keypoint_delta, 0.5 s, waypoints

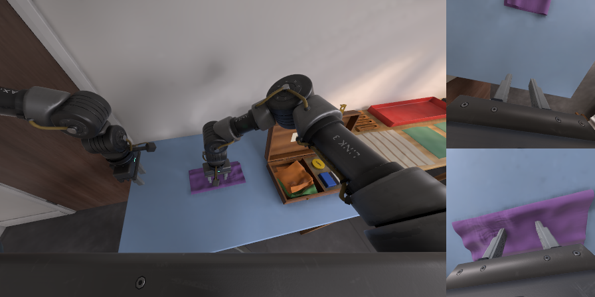R -26 634 322, 0 100 0, -97 0 -23, 61. L -302 496 259, 0 100 0, 20 0 -98, 36. Base. Head 0 52. Camera 648, 0 78 62, 100 0 0

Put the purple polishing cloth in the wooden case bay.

R500504500492500498508500502 L500500500 B500500500 E500500
